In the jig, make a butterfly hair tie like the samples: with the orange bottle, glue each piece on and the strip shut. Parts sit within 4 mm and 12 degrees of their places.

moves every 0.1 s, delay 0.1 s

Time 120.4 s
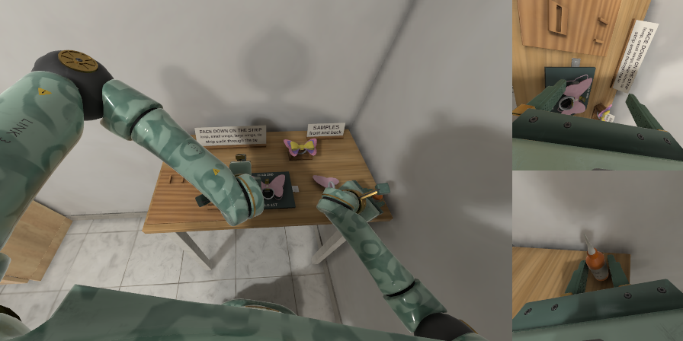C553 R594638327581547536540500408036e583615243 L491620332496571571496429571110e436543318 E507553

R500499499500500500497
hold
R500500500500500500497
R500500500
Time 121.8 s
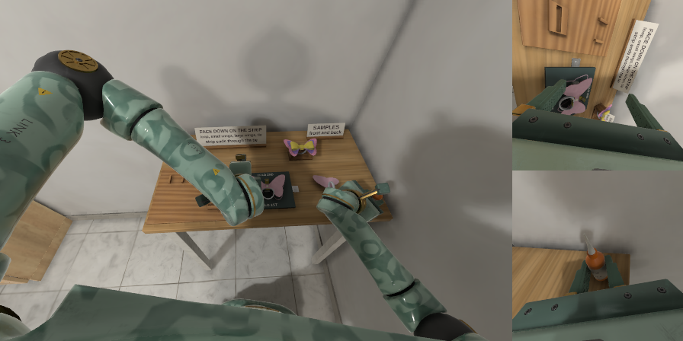C553 R594638327581547535540500408027e583615243 L491620332496571571496429571110e436543318 E507553

R499464500501500501500
R493458501505499504500
R485462503510498508500
R476474507518497516500
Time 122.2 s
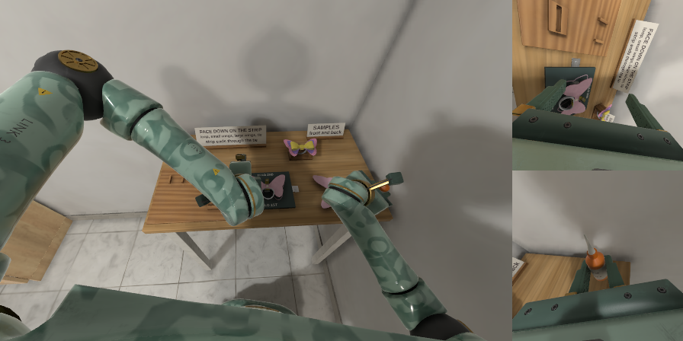C553 R592624327578549539541506409027e581615244 L491620332496571571496429571110e436543318 E507553

R468487510526495524500
R462494510530494528500e510501484
R460494510530494529500
R458496510525494531500
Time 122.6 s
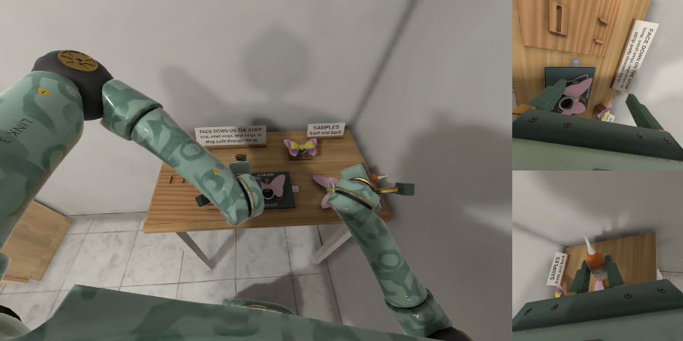C553 R577618331555554564536553424027e581616240 L491620332496571571496429571110e436543318 E507553

R457497510520493533500
R454499509513492536500
R452500507507490539500
R451500507504489541500
